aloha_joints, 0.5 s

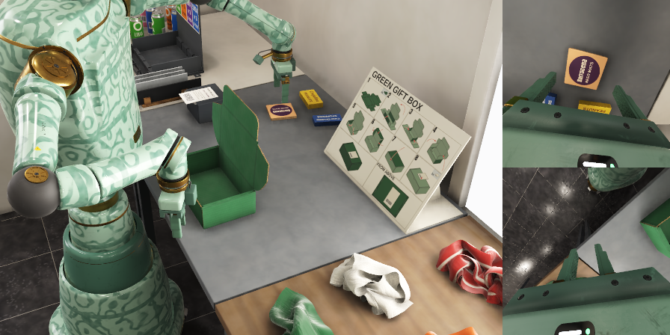R joints 57 77 -70 130 104 -99 83, 324 -325 989, 1 1 -100, -1 100 1, 32. L joints 84 53 -113 60 122 -71 41, 505 481 903, 1 -1 -100, -29 96 -2, 106. Torso joints 412. Base. Camera 599 -1338 1903, -9 81 -59, 99 10 -1
[1.470, 0.932, -1.966, 1.044, 2.122, -1.243, 0.714, 0.97, 0.997, 1.336, -1.226, 2.271, 1.810, -1.722, 1.447, 0.29, 0.412, 0.000, 0.000, 0.000]

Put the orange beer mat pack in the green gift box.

[1.308, 0.808, -1.909, 0.824, 2.145, -1.157, 0.576, 0.92, 0.997, 1.336, -1.226, 2.272, 1.809, -1.721, 1.447, 0.29, 0.412, 0.000, 0.000, -0.001]
